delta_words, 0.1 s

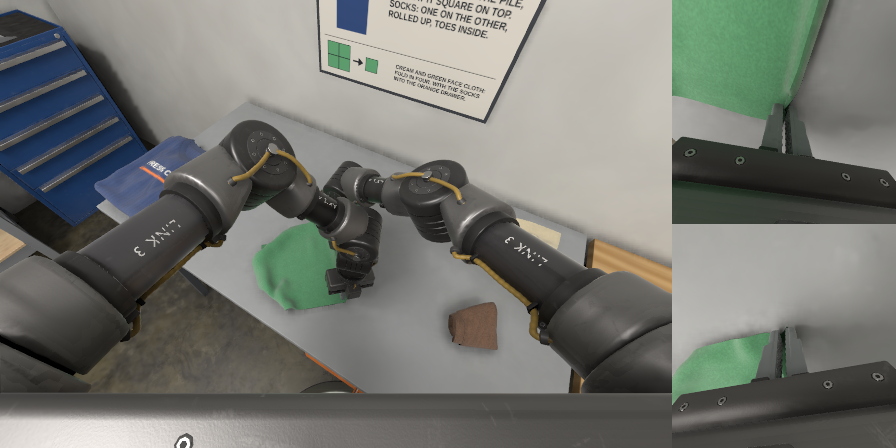R -24 722 531, -15 92 36, 97 7 23, 7. L 26 725 289, -7 100 -1, 97 8 24, 6. Base. Head 0 54. Camera 1560, 0 81 58, 100 0 0

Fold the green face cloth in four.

R left 7 down 5 near 5 tipaway 0 open 1 L left 2 down 1 away 1 tipaway 0 open 1 B500500500 E500500
